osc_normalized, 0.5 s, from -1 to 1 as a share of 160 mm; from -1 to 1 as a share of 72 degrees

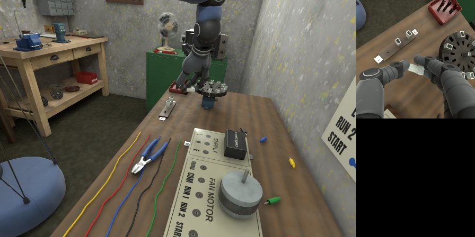R 936 -492 139, 10 48 -87, 96 18 21, 16, tips 0 -24 176, 15 5 176, -15 25 178. Base. Camera 596 -1158 407, 36 79 -49, 93 -37 8

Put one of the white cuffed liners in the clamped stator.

[0.361, 0.356, 0.059, 0.077, -0.043, -0.011, 0.98, 0.000, 0.000, 0.000, 0.000, 0.000, 0.000, 0.000, 0.000, 0.000, 0.000, 0.000, -0.001]
